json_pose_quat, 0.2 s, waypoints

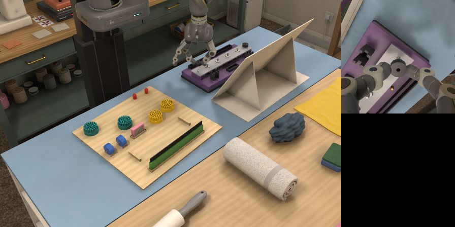R 491 190 975, 0 0 -100, -76 -65 0, 21, tips 0 -23 176, 30 95 176, 0 21 178, -30 101 174. Base. Camera 1562 -632 1808, -65 41 -64, 56 83 -4
{"arm": {"position": [0.491, 0.190, 0.975], "rotation": [0.001, 0.909, -0.417, 0.002], "gripper": 0.021, "thumb": [0.000, -0.023, 0.176], "index": [0.030, 0.095, 0.176], "middle": [0.000, 0.021, 0.178], "ring": [-0.030, 0.101, 0.174]}, "base": [0.000, 0.000, 0.000]}

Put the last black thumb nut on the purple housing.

{"arm": {"position": [0.491, 0.189, 0.968], "rotation": [-0.002, 0.909, -0.417, 0.002], "gripper": 0.006, "thumb": [0.000, -0.014, 0.173], "middle": [0.000, 0.008, 0.173]}, "base": [0.001, 0.000, 0.000]}
